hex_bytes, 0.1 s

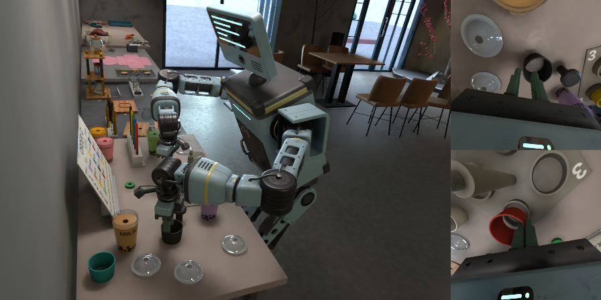R -162 691 1149, 3 100 9, -32 9 -94, 3. L -111 698 806, 2 99 10, 14 -10 98, 22. Base. Camera 784, 5 46 89, 99 -10 0

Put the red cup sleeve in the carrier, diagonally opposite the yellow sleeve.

80D80B866800800800FF77F280085A800800800CD5800800800
